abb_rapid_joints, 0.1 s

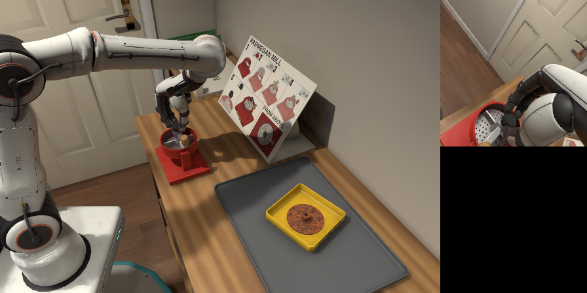R joints -36 10 99 6 99 -142, 351 366 171, -1 0 -100, -75 67 1, 24, tips 21 43 177, 34 88 178, 9 89 178, -14 57 94, -30 55 85. Torso joints 395. Camera 528 -448 786, -4 75 -66, 100 2 -4
MoveAbsJ [-35.7,10.0,99.0,6.1,99.4,-141.5], vmax, fine, tool0;
g_MoveTo 24.3;
Set_thumb [21.2,42.8,176.8];
Set_index [34.1,88.2,178.0];
Set_middle [8.7,88.5,178.1];
Set_ring [-14.1,57.1,94.1];
Set_little [-29.9,55.3,84.5];
Set_torso [395.4];

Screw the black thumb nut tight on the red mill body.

g_MoveTo 21.7;
Set_thumb [21.1,45.5,176.8];
Set_index [33.2,87.7,178.1];
Set_middle [8.7,87.8,178.0];
Set_ring [-14.2,57.4,93.5];
Set_little [-29.5,55.2,84.6];
